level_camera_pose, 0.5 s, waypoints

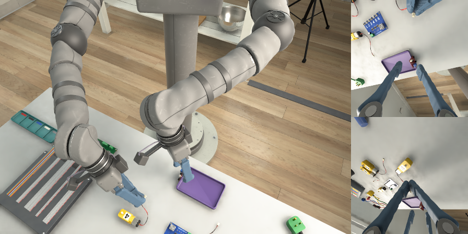R -111 679 236, 46 86 -22, -35 40 85, 0. L 15 656 317, 19 98 -8, -44 16 88, 44. Camera 724, -1 79 61, 100 1 0
R472670309546586478465540585000 L504664329519598492456516588044

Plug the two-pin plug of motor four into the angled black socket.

L503665329540591492533494594044
